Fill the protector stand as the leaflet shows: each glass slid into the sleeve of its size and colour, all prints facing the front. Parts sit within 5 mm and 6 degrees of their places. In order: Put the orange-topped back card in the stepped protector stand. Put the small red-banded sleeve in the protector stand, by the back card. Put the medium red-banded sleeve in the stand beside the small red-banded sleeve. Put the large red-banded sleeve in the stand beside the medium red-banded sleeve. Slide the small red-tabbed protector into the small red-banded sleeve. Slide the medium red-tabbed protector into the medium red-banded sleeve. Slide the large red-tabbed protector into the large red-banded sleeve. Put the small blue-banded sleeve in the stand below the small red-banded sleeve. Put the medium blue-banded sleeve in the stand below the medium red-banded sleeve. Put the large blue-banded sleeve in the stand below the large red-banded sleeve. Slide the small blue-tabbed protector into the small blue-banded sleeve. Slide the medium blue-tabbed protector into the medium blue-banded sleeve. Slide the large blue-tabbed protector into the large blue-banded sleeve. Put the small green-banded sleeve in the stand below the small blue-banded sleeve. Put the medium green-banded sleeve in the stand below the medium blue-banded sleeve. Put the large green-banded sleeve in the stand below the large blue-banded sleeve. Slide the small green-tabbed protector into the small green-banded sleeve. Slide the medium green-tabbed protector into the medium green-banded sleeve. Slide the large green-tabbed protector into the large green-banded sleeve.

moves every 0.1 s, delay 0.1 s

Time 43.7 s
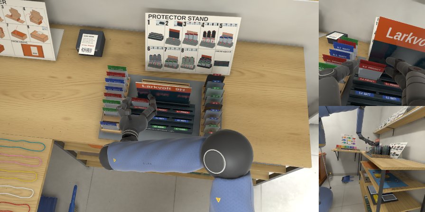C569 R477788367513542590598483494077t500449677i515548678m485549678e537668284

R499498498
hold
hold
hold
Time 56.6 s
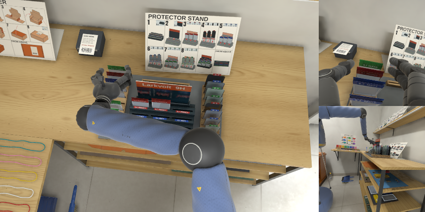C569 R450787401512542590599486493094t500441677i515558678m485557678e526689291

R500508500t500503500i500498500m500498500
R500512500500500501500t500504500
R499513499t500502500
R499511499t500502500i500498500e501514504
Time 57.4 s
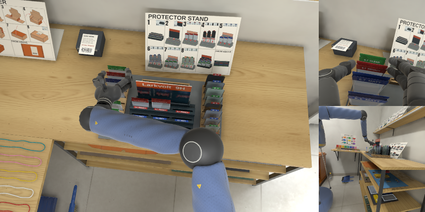C569 R450794401512543590599487493088t500444677i515555678m485555678e527696293

Rt500504500i500496500m500496500
Ri500495500
Rt500505500m500496500
hold
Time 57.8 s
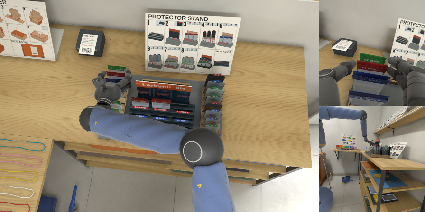C569 R449794401512542590599487494082t500447677i515551678m485552678e527696293

Ri500498500
Rt500503500i500498500m500497500
hold
Rm500496500
Ri500499500
R499497499
R499491499t500503500i500499500
R499482499
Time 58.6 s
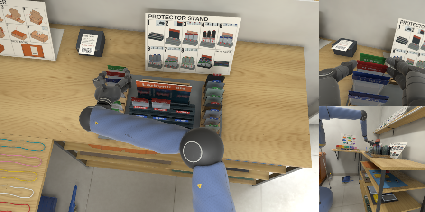C569 R449793401512542590599487494079t500448677i515548678m485552679e527695293

R499473498
R501467498
R507459498
R513452497t500502500
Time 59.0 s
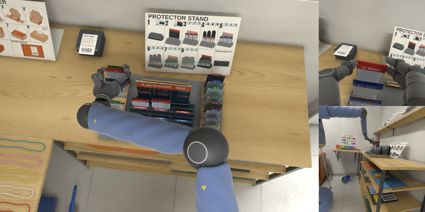C569 R451780401512542590599487494079t500448677i515548678m485552679e530687291

R519449495
R522450493m500497500
R524452490
R525453487500500499500
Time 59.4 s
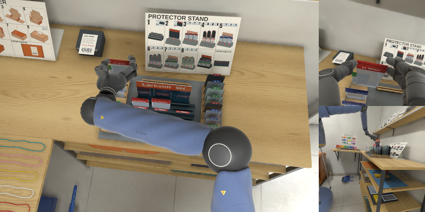C569 R460759398511542590599487494079t500448677i515548678m485552679e543673287

R527454485
R527455483e529472485
R527457481e529473484
R528459478e531476483
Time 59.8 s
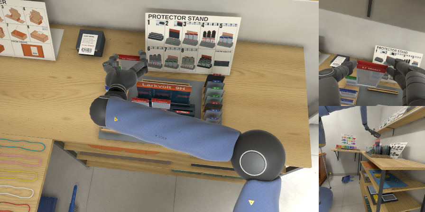C569 R472740392511542590599486494079t500448677i515548678m485552679e556660280

R530461476e534478483
R531463475e535480482
R533468472e536481481
R535474469
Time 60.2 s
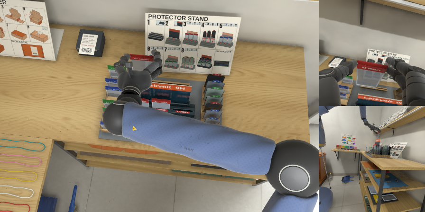C569 R484726383511542590599486494079t500448677i515548678m485552679e568652273

R538482467
R539492467e535484476
R541506469e530483475
R540516472e531493482
